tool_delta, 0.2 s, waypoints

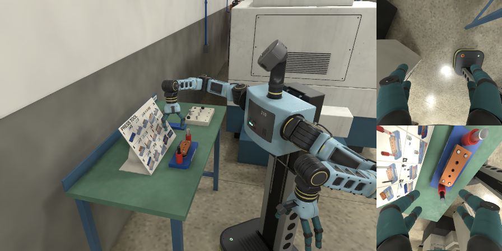R -95 665 1235, 4 98 -19, 98 -1 18, 71, tips 18 -44 131, 19 44 131, -19 43 131, -19 -43 131. L 313 658 552, 0 100 0, -36 0 93, 112, tips 19 66 131, 19 -66 131, -19 -66 131, -19 66 131. Base. Camera 1738, -1 47 88, 100 3 0

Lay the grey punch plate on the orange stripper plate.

R503498501500500500501t500499500i500500500m500500500r500500500 L501503499500500500500 B519454447
